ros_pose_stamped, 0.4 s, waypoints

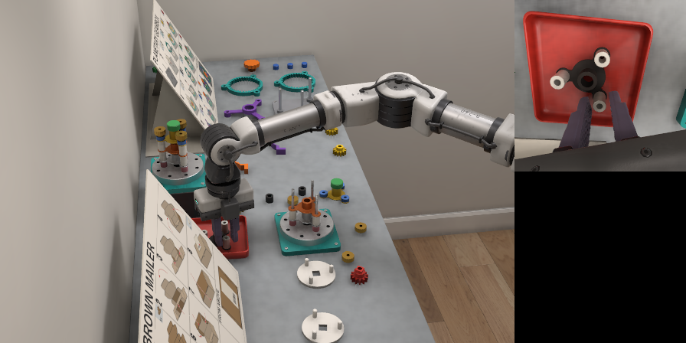R 847 -204 831, 0 0 -100, -97 -26 0, 23. Base. Camera 900 930 1740, -9 -83 -55, -99 12 -3
pose: {position: {x: 0.8469, y: -0.2040, z: 0.8314}, orientation: {x: -0.794, y: 0.608, z: -0.001, w: 0.000}}
gripper: {position: 0.0232}
base: {forward: 0.0000, left: 0.0000, turn_left: 0.000}

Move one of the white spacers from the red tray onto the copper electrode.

pose: {position: {x: 0.8469, y: -0.2039, z: 0.8315}, orientation: {x: -0.794, y: 0.608, z: -0.001, w: 0.000}}
gripper: {position: 0.0002}
base: {forward: -0.0001, left: 0.0000, turn_left: 0.000}
